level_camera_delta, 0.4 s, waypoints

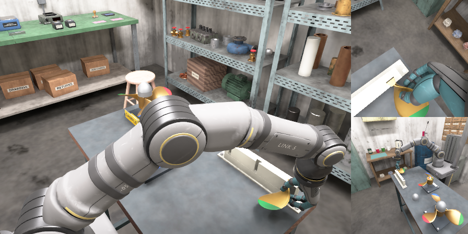R 284 522 455, -37 74 56, 60 65 -47, 15, tips 13 26 104, 18 53 105, 4 54 105. Base. Camera 589, 0 53 85, 100 1 0

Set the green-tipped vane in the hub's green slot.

R500501501500500500494t500504500i500496500m500495500 B500499500
